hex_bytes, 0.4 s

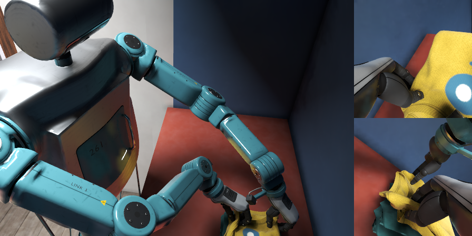R 192 801 495, 15 99 -7, 91 -16 -39, 4, tips 12 38 123, 21 56 125, 4 59 125. L 303 802 472, -15 98 8, -86 -17 48, 4, tips 19 -38 124, 21 -57 125, 4 -56 125. Base. Camera 886, 1 63 78, 100 -1 0

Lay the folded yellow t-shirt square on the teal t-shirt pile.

8027BC8067907FE7F8BC881C78780A80387380B7FF8588037F77BF8047D97FB7FFC567D98838037FF7B18018087AB806800800800
